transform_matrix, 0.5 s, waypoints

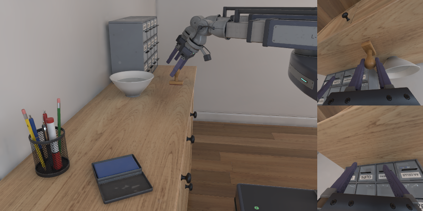R 651 -400 90, 53 -21 -82, 36 93 0, 80. L 611 -133 87, 52 -18 -83, 34 94 0, 30. Camera 485 1051 398, 16 -92 -36, -99 -16 -1
right matrix: -0.766 0.360 0.532 0.651 0.296 0.933 -0.205 -0.400 -0.570 0.000 -0.821 0.090; gripper: 0.080
left matrix: -0.785 0.337 0.520 0.611 0.282 0.942 -0.183 -0.133 -0.551 0.003 -0.834 0.087; gripper: 0.030

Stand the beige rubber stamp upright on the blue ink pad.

right matrix: -0.766 0.360 0.533 0.651 0.296 0.933 -0.206 -0.400 -0.571 0.000 -0.821 0.089
left matrix: -0.825 0.159 0.543 0.637 0.135 0.987 -0.084 0.055 -0.549 0.004 -0.836 0.087; gripper: 0.022
